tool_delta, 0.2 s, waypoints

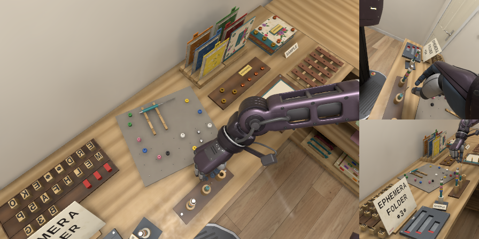R 89 568 119, 8 98 -19, -92 0 -39, 0, tips 13 30 105, 14 49 105, 5 37 63, -8 34 55, -18 33 50. Camera 737, 3 90 43, 100 -3 0

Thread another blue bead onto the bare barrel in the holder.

R469520508499500505516t500489500i499511500m500500499r500500500l500500500
